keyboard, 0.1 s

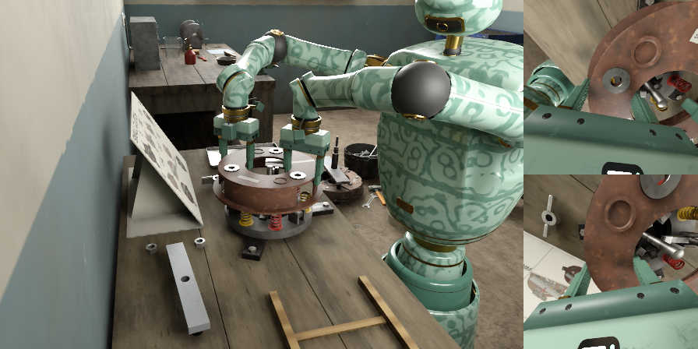R -59 433 958, 1 100 0, 88 -1 -48, 69. L 108 430 870, 0 100 -1, -88 1 48, 69. Base. Camera 582, 1 44 90, 100 -2 0

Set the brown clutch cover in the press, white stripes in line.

R> f2 x10 L> d1 f2 w1 x10
